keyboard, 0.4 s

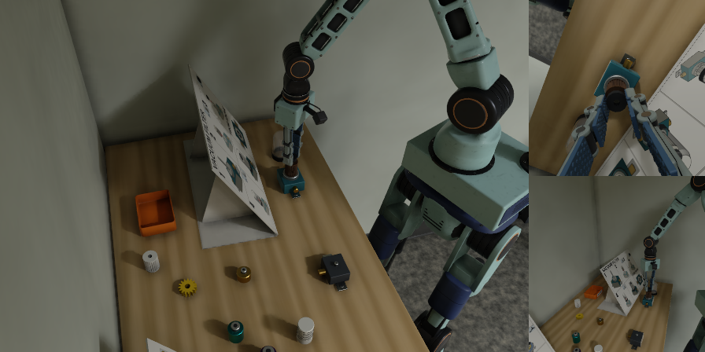R 78 888 991, -1 100 1, -52 0 -86, 26. Camera 1001, 0 70 71, 100 -1 0

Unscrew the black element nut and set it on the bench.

> d1 q46 x26
